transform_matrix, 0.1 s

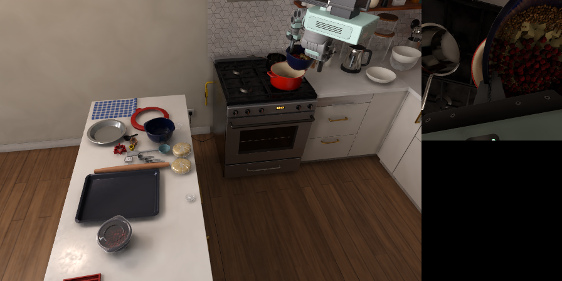R 548 -493 294, 5 -1 -100, -98 17 -5, 3. Base. Camera -634 1568 1337, 53 -53 -66, -70 -71 0
matrix: -0.169 -0.984 0.050 0.548 -0.986 0.169 -0.013 -0.493 0.004 -0.051 -0.999 0.294; gripper: 0.003
base: 0.000 0.000 0.000

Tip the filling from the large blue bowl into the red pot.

matrix: -0.162 -0.974 0.161 0.579 -0.987 0.158 -0.035 -0.486 0.009 -0.164 -0.986 0.314; gripper: 0.000
